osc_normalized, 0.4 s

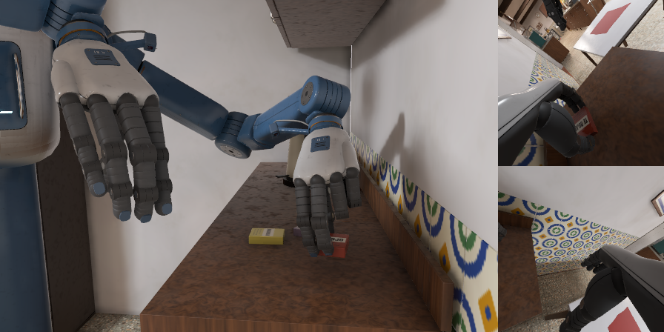R 677 127 200, 0 0 -100, 100 0 0, 136, tips 21 -15 175, 30 148 177, 6 149 178, -18 150 173, -40 147 146. L 690 475 64, 15 9 -98, -57 82 -1, 70, tips 22 -21 176, 34 -112 178, 9 -113 178, -14 -58 85, -30 -57 77. Camera 1183 -55 310, -79 59 -16, 60 80 -2

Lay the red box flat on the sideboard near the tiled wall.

[0.000, -0.001, 0.000, 0.000, 0.000, -0.001, -1.00, 0.000, 0.000, 0.000, 0.000, 0.000, 0.000, 0.000, 0.000, 0.000, 0.000, 0.000, 0.000, 0.000, 0.000, 0.000, -0.075, 0.573, -0.027, -0.008, 0.006, 0.252, 0.19, 0.000, 0.000, 0.000, 0.000, 0.000, 0.000, 0.000, 0.000, 0.000, 0.001, -0.004, -0.023, -0.003, -0.007, -0.018]
